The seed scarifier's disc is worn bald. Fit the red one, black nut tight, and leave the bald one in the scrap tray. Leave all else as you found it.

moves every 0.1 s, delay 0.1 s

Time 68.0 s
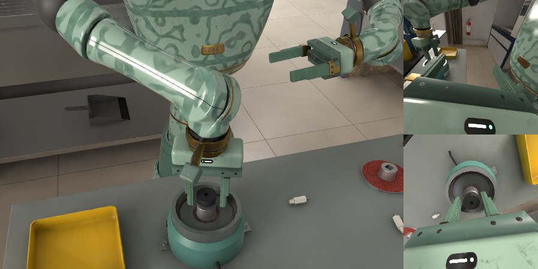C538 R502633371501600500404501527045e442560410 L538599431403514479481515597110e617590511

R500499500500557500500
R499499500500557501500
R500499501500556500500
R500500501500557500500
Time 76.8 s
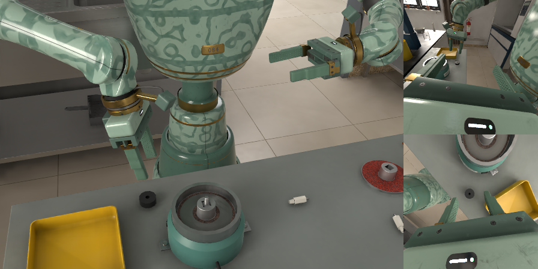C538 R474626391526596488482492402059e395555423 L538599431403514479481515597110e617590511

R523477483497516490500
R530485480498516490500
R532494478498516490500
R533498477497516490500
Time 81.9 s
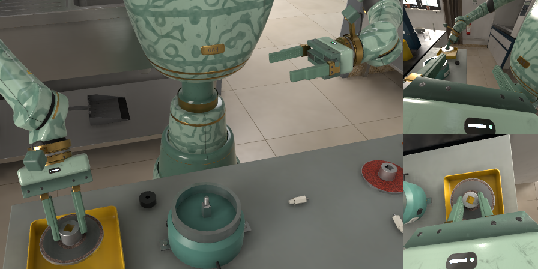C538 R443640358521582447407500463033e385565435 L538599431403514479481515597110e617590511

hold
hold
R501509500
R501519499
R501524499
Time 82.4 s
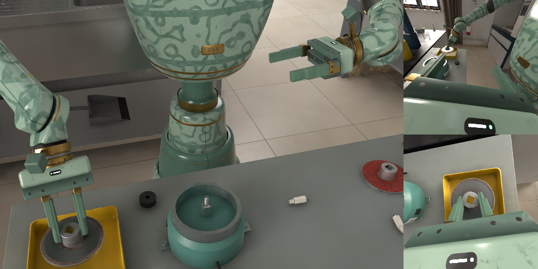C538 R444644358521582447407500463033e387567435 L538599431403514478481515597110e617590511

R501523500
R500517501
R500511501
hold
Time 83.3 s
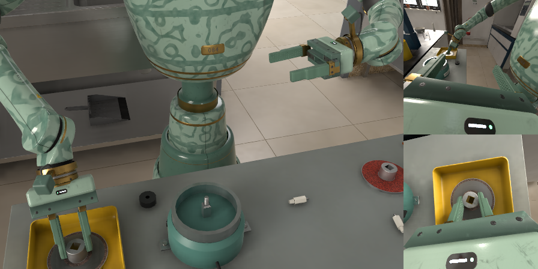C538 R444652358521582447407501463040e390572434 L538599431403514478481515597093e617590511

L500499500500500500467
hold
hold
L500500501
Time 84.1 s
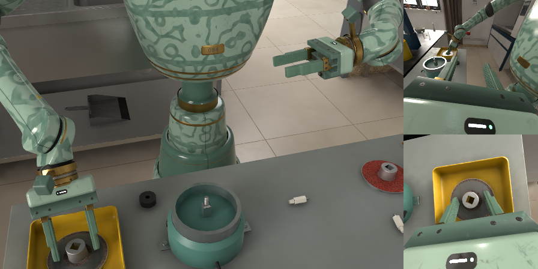C538 R444652357521582447407501463058e390572434 L538599431403514479481515597060e617589511

R500500501 Le516476491
Le516474490
L500499501e514475490
Le512476489
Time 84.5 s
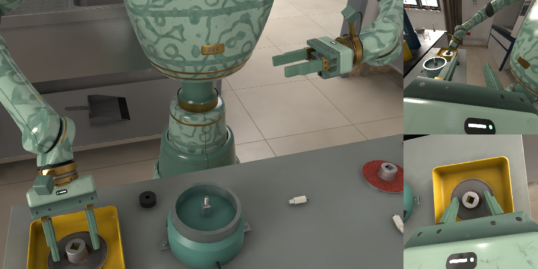C538 R444652358521582447407501463058e390572434 L538599431403515478480515597060e624579507

L500499501500501500500e510477489
Le508478489
L500500500e507479489
Le506479489
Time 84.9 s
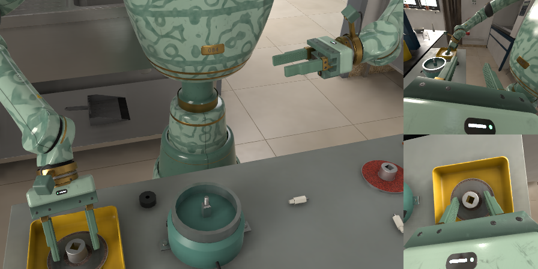C538 R444652358521582447407501463058e390572434 L538599431403515479481515597060e627570502

R500498500 L501500500500498500500e505481492
R500491500 L509504497504493499500e506486504
R500482500 L516509494507487498500e506492513
R500475500 L520511492508484498500e506494518
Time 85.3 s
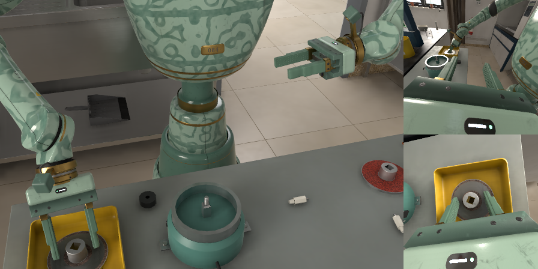C538 R444649358521582447407501463058e388570434 L542601430406517470471511595060e630564503

R499470502 L521511492509483498500
R497464508 L522511492509482498500
R494461516e481475510 L522512492509482497500
R491465524 L522512492509483497500
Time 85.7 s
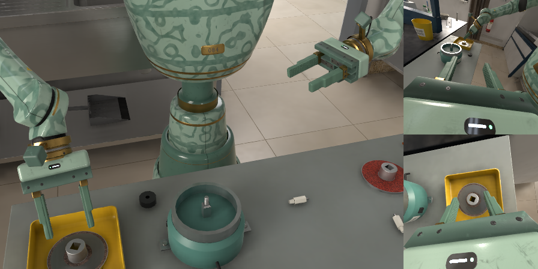C538 R443634361521582447407500463058e382562437 L551606426417526450448500586060e631561510

R489471528 L522511492509483497500
R490480525 L522512492509482497500
R493488519 L522511492508482497500
R497495510 L523512493509483498500
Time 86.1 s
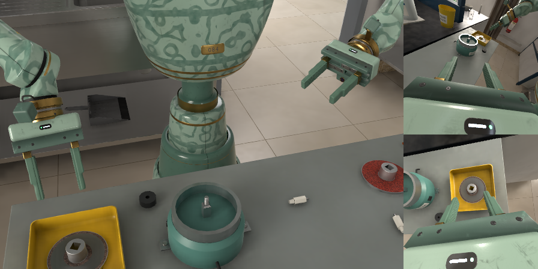C538 R439625371521582447407500463058e375555444 L560611423434536435428493569060e632559513

R499498503 L524512493509483498500
L523512493509483497500
L523512494509482497500
L523512494509482497500
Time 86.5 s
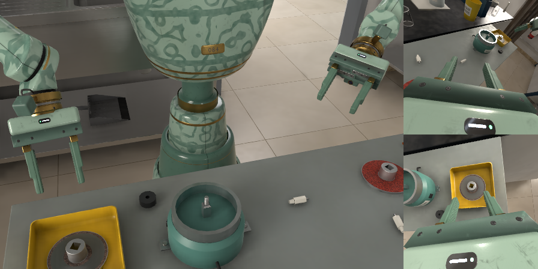C538 R438625372521582447407500463058e374554445 L571616420453548426413488548060e633555513

L523513495509483497500
L524513494509483497500
L524512495509483498500
L524512495509482498500e499503494
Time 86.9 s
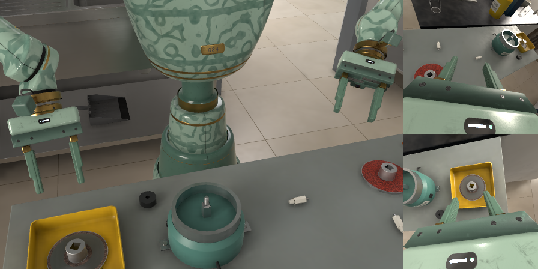C538 R438625372521582447407500463058e375554445 L581621418474559424404486523060e633554511

L523512495509482497500
L523512496509483497500
L524511496509483497500
L524512496509482497500
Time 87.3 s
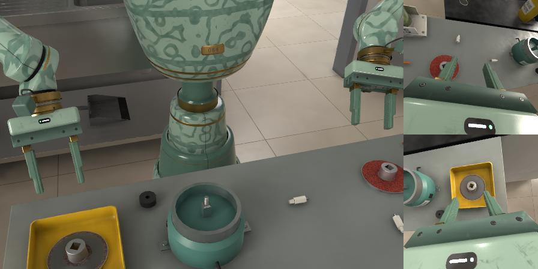C538 R438625372521582447407500463058e374554445 L591627417495569428401489496060e633555507

L524512496509482497500
L523512497509483498500
L523512498509483498500
L522511498509483497500
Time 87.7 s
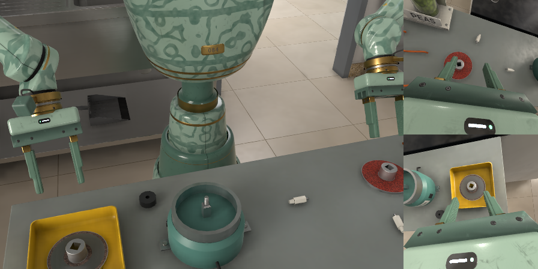C538 R438625372521582447407500463058e374554445 L601632415515578439405495470060e631557501

L519509498508485497500
L512505499505491498500
L505502500
L501500500500499500500
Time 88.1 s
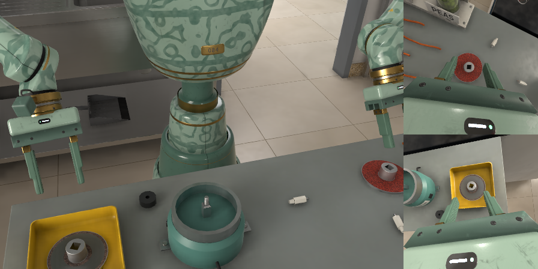C538 R438625371521582447407500463058e374554445 L606634415525582448410500457060e630557496

hold
hold
L499501500500501500500
L498509500500507500500
L497518499500514500500
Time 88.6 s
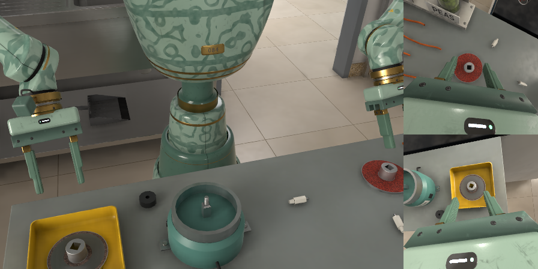C538 R438625372521582447407500463058e374554445 L606635415525582448409500458060e630558496

L497523498500518500500
L496525498499517500500
L497530499499511500500
L498532500
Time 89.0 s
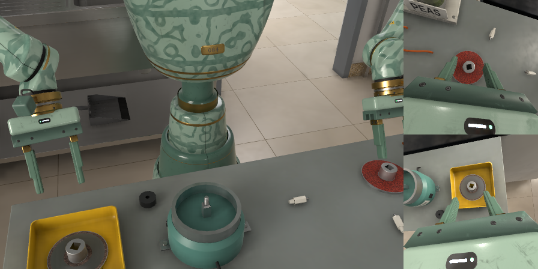C538 R438625372521582447407500463058e374554445 L605645414512582443402500480060e629561496

L499525500500501500500
L499515500
L500507501
hold
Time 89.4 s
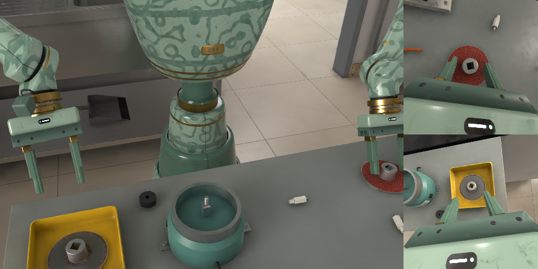C538 R438625371521582447407500463058e374554445 L604655414511581443402500482060e627566494

hold
L500500500
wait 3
L500500501500500500460
L500500500500500500460
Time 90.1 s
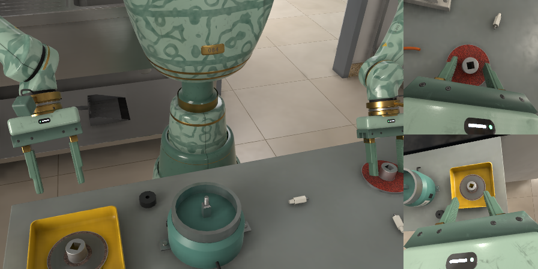C538 R438625372521582447407500463058e374554445 L604655414511581443402500482058e627566494

L500500500500500500460
L500499500500500500467
hold
hold
L500494501
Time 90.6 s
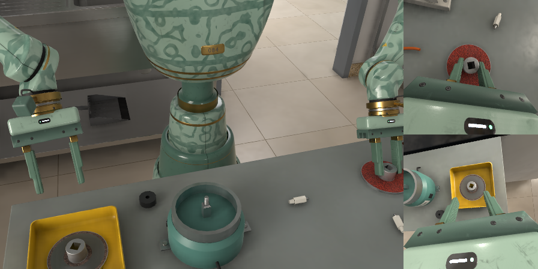C538 R438625372521582447407500463058e374555445 L604655414511582443402500482033e627566494

L500484501500501500500
L499470500500502500500
L497458499500503500500
L492451498500504500500
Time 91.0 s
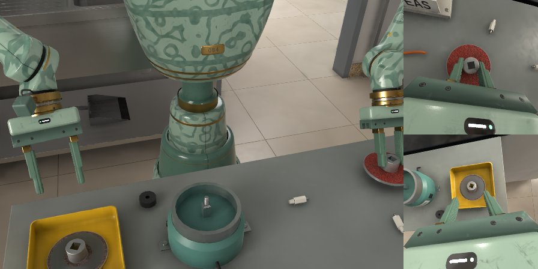C538 R438625371521582447407500463058e374554445 L604644414509582443401500484033e629560497

L484448495500504500500
L473452492500504500500
L461460489500504500500
L452472486500504500500e491494470
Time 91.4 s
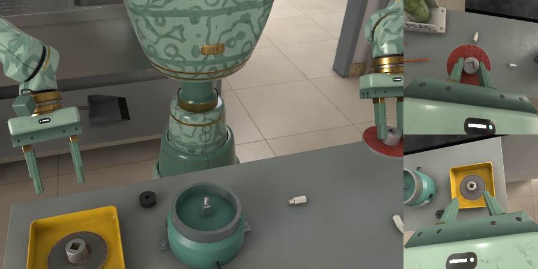C538 R438625372521582447407500463058e374554445 L594625411506582443401500490033e630552495

L446483484500504500500e485497460
L444492484500504500500
L444497484499504500500
L444500484499504501500
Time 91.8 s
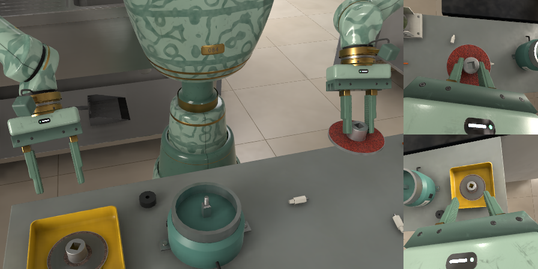C538 R438625371521582447407500463058e374554445 L571621403503582443400501495033e623553478

L445501485500504501500
L444501485500505500500
L444500484500505500500
L443500484500504501500
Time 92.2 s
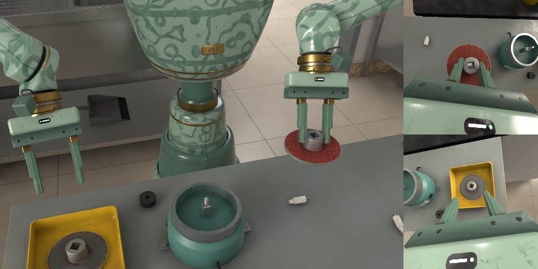C538 R438625371521582447407500463058e375554445 L548622396499582442400501502033e609557461

L444500485500504501500
L445500485500504500500
L445500485499504500500
L451500486499504500500
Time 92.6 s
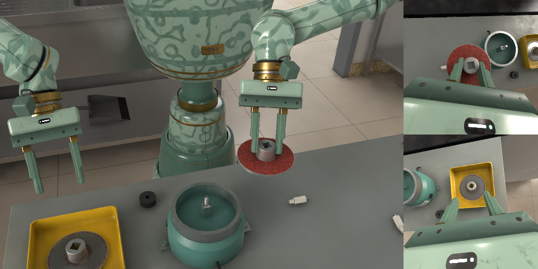C538 R438625371521582447407500463058e374554445 L524622389496582443400500507033e590559449

L462500490
L476499494500502501500
L490499498
hold
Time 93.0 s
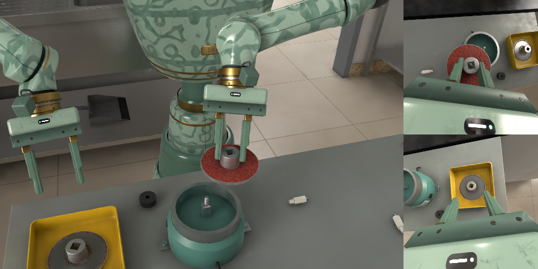C538 R438625371521582447407500463058e374554445 L512622386494582443401500510033e580560446

L501499500
L500499500
hold
hold
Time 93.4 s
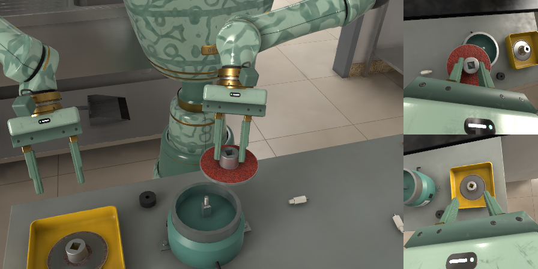C538 R438625371521582447407500463058e374554445 L512622386494582443401500511033e580560446

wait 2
L493501490
L485504479
L478507470
L476508467
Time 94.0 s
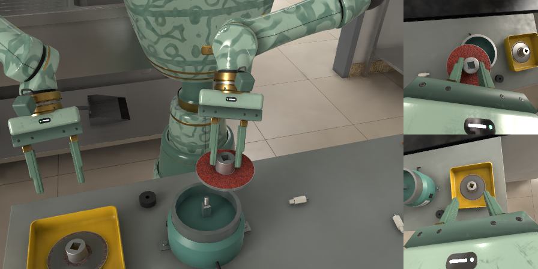C538 R438625372521582447407500463058e374554445 L509624380494582443401500511033e571561444

L482510476
L490511488
L497508496
hold
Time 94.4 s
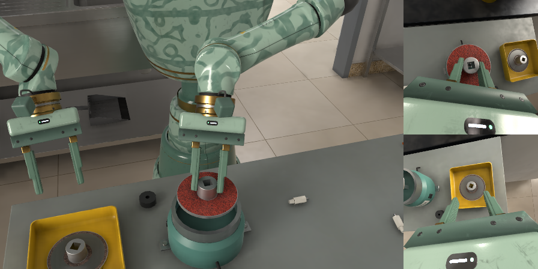C538 R438625371521582447407500463058e374554445 L502629371494582443401500511033e562564443

hold
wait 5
L500498501
hold
L500499501
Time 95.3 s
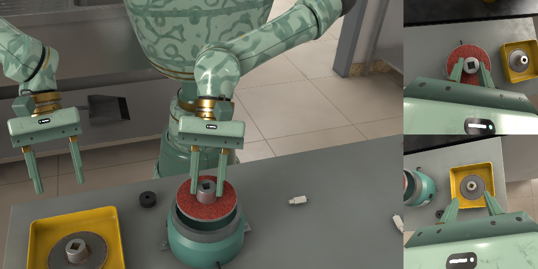C538 R438625371521582447407500463058e374554445 L502629371494582443401500511033e562564443

hold
L500500501
L500505500
L500510500
L499513501
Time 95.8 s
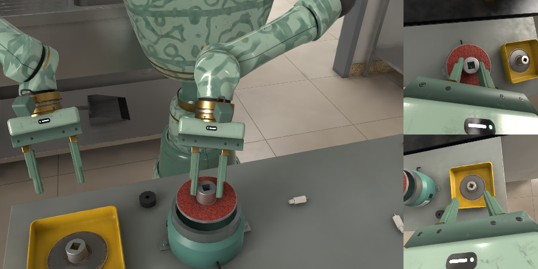C538 R438625371521582447407500463058e374554445 L502631371494582443401500511033e561565444

L500514501
L500514501
L500514501
L500512501
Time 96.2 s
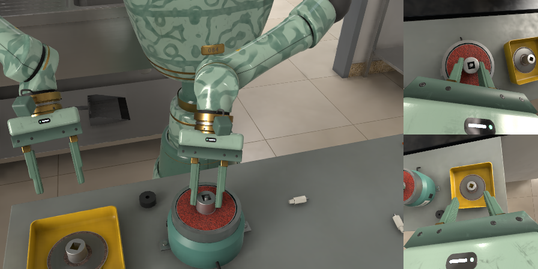C538 R438625371521582447407500463058e374554445 L502637371494582442401500511033e559569445

L500511501
L500506501
L500503501
hold
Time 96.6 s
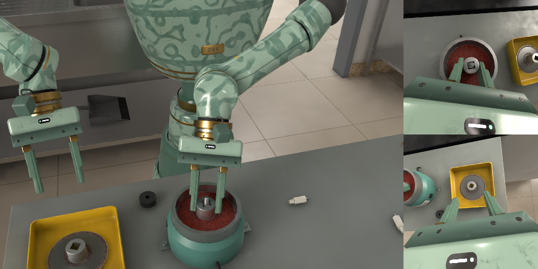C538 R438625372521582447407500463058e374554445 L502640371494581442401500511033e558570445

R500500500
L500503500501500500525
hold
L500502500
hold
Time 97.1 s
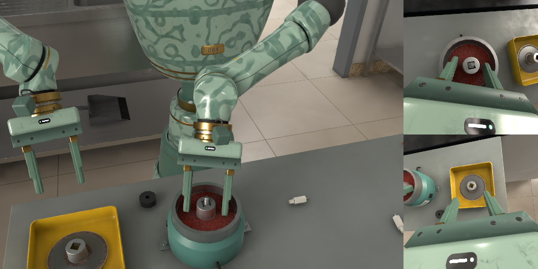C538 R438625372521582447407500463058e374555445 L502641371494582443401501511058e558570445

L500498501
L500491501
L501481500
L501472500
L503466502
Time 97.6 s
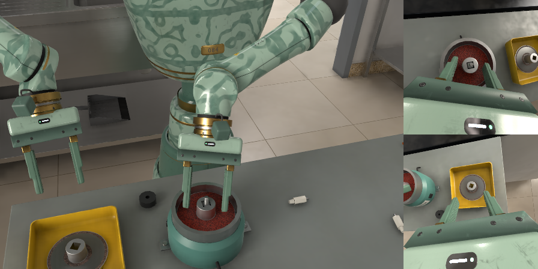C538 R438625371521582447407500463058e374554445 L502635371494582443401500511058e560567444

L513465510500499500500
R502500501500499501500 L525467518e539478499
R510503506503495504500 L536476524500498500500
R518507511507489506500 L541485528500498500500
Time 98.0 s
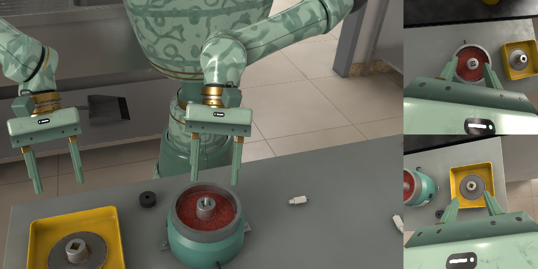C538 R439625372521582447407500462058e375555444 L509621376495582442400500510058e575559444

R522510514509486508500 L544492530500497500500
R523510515509485509500 L544493530
R524510515509485509500 L544494530501497500500
R523510515509485509500 L544494530501497500500
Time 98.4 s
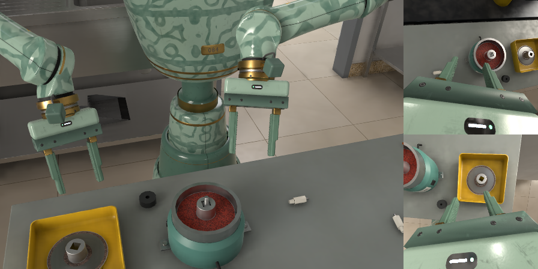C538 R448629378520590462417495444058e381558437 L527617388496581442400500506058e595556451

R523509515509484509500 L544494530501497500500
R523509515509485509500 L543494529500497499500
R523509515509485509500 L542495529500497499500
R523509515510485509500e527501477 L541495528
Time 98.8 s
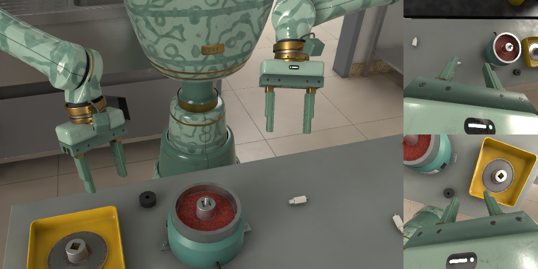C538 R458634384514597479433494426058e390560428 L544615400499581442400500502058e611553463

R522509515510485509500 L534496523501498500500
R522509514509485509500 L524497517
R520508514508486508500 L512499509
R517507512508486507500 L504500503
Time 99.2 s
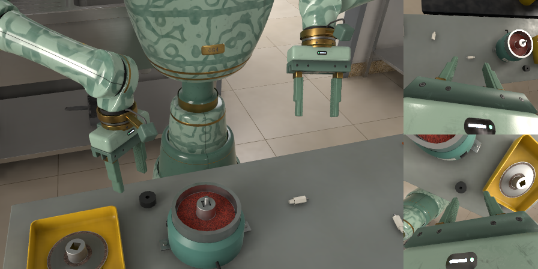C538 R467638390504600494452497412058e403561420 L557613409500582442400500500058e620552473

R510504507505485504500
R504501503502482502500
R501500501500475500500
R500499500500468499500
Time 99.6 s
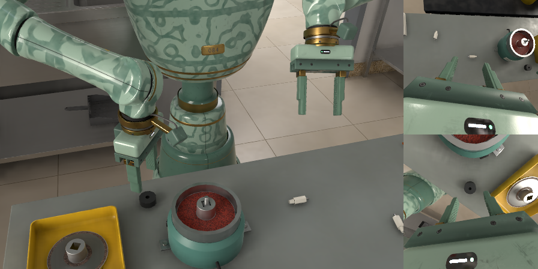C538 R471639393499600500475500403058e407560417 L557613409500582443400500500058e620552473

R500500500500465500500
R500500500500466500500
R500499500500477500500
R499499500500490500500
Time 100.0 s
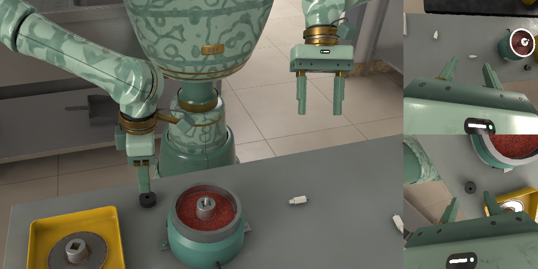C538 R471639392499600500523500403058e408557416 L557613409500582443400500500058e620552473

hold
hold
hold
R500513501500500500503
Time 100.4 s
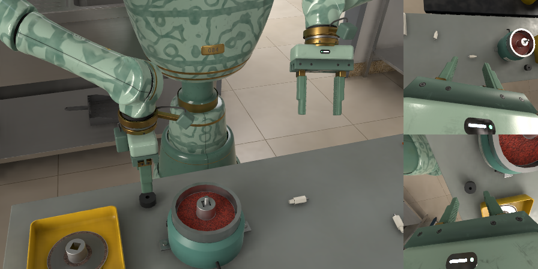C538 R471639392499600500527500404058e408557416 L557613409500582443400500500058e620552473

R500526502
R500534502
R500534501
R500526500
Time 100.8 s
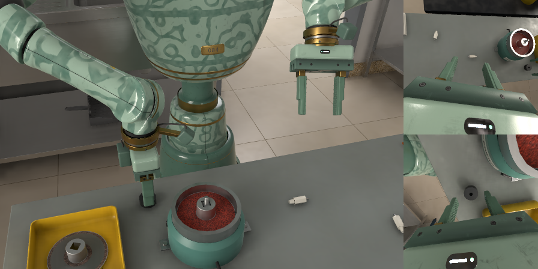C538 R471652393499600500527500404061e411564417 L557613409500582443400500500058e620552473

R500516500
R500507500
R500502501
hold
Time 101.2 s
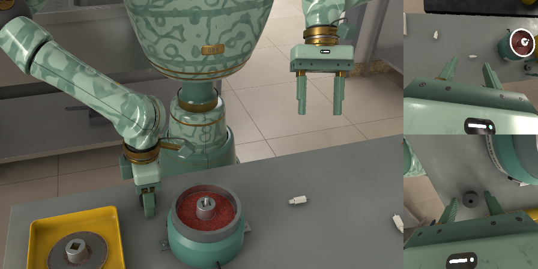C538 R471657393499600500527500404061e412567417 L557613409500582443400500500058e620552473

R500500501
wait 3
R500500500500500500460
R500500500500500500460
R500499500500500500460
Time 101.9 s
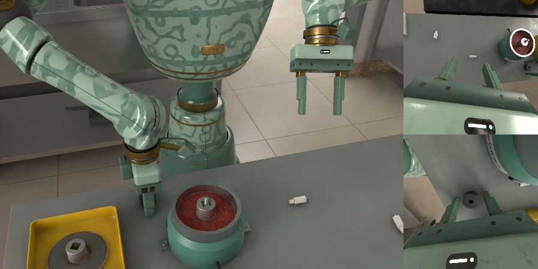C538 R471657393499600500527500404032e412567417 L557613409500582443400500500058e620552473

R500499500500500500468
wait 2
R500494501
R500483501
R500468500
